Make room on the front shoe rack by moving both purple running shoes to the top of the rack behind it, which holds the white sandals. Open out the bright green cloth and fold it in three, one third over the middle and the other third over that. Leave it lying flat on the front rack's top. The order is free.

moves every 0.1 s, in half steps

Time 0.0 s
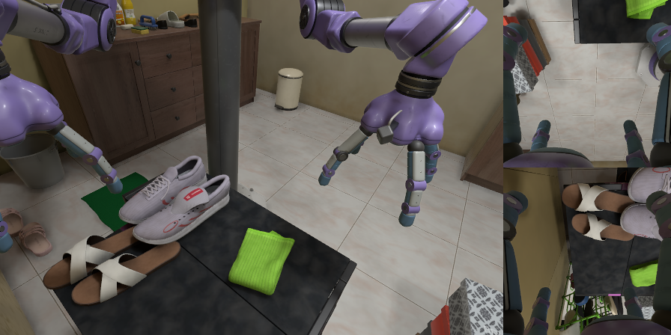C537 R416576332500600500600500509195t500390679i609500679m500609679r391500679 L566582355500600500400500491195t500610679i610500679m500390679r390500679

Rt500501500i499500500m500499500r501500500 Lt500499500i499500500m500501500r501500500
R508504502500504500500t500512500i488500500m500488500r512500500 L498500502498500502500t500488500i488500500m500512500r512500500
R522508505502508498500 L496498504494502508500i488500500m500512500r512500500
R544516512504516498500t500510499i489500499m500489499r511500499 L496496506489504514500t500490500i489500500m500511500r511500500
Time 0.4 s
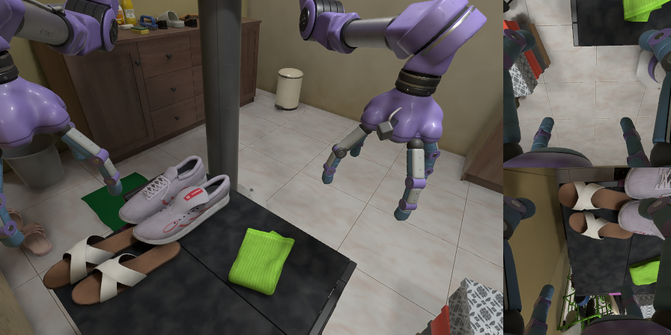C537 R419577333501600501600499505177t500402679i598500679m500598679r402500679 L565582356496600497400496492177t500599679i598500679m500402679r402500679

R563524517506526496500t500506499i490500499m500490499r510500499 L494494510485506519500t500494500i489500500m500511500r511500500
R579530521508532496500t500505500i489500500m500489500r511500500 L489496512481506525500t500495500i489500500m500511500r511500500
R587532522508534496500t500506500i488500500m500488500r512500500 L487494513479508527500t500495500i489500500m500511500r511500500
R587532522508536496500t500507500i487500500m500487500r513500500 L489494514479508527500t500493500i489500500m500511500r511500500
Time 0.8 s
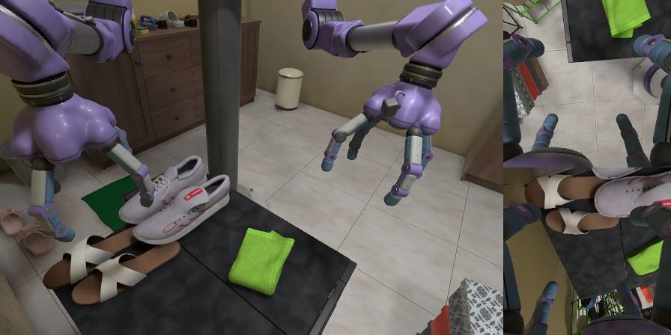C537 R437584338504600506598497481156t500409679i585500679m500585679r415500679 L562580357479596483402478499157t500591679i586500679m500414679r414500679

R585530524508534494500t500508500i488500500m500488500r512500500 L489494512479508529500t500492500i489500500m500511500r511500500
R585530524508534494500t500508500i488500500m500488500r512500500 L487494511479508529500t500492500i489500500m500511500r511500500
R583532522506534494500t500509500i488500500m500488500r512500500 L487494511479506529500t500491500i489500500m500511500r511500500
R583532522506534494500t500509500i488500500m500488500r512500500 L487494513479506529500t500491500i488500500m500512500r512500500
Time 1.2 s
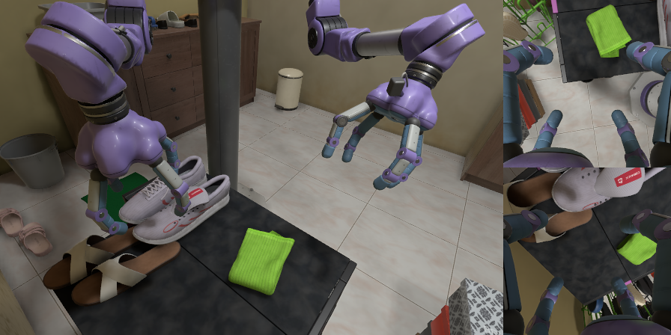C537 R455591343510599510589495455130t500420679i570500679m500570679r430500679 L559579360459586470409459509133t500580679i572500679m500428679r428500679

R583532522508532496500t500510500i488500500m500488500r512500500 L489496514479508527500t500491500i488500500m500512500r512500500
R583530522508532496500t500510500i488500500m500488500r512500500 L489496512479508527500t500491500i488500500m500512500r512500500
R583530522506534494500t500512500i488500500m500488500r512500500 L487496511479508529500t500491500i488500500m500512500r512500500
R583530524506534494500t500512500i488500500m500488500r512500500 L487496511479508529500t500489500i488500500m500512500r512500500
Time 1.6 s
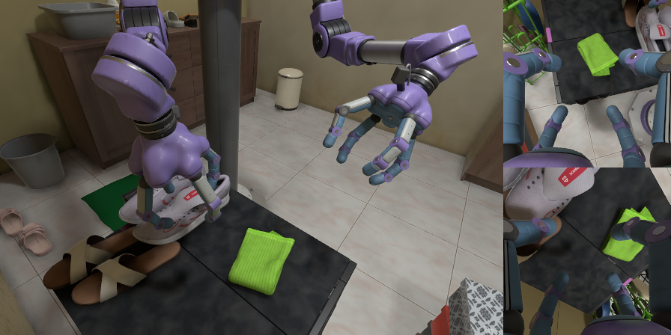C537 R473597348516598512575496434102t500434679i555500679m500555679r445500679 L555577362441570461420445522107t500569679i558500679m500442679r442500679

R583530524506534494500t500512500i488500500m500488500r512500500 L487496511479508527500t500488500i487500500m500513500r513500500
R583532522506534494500t500512500i488500500m500488500r512500500 L487496511479508527500t500488500i487500500m500513500r513500500
R581532522508532494500t500512500i488500500m500488500r512500500 L487496513477506529500t500487500i487500500m500513500r513500500
R579536521506530496500t500512500i488500500m500488500r512500500 L487496511477506529500t500487500i487500500m500513500r513500500
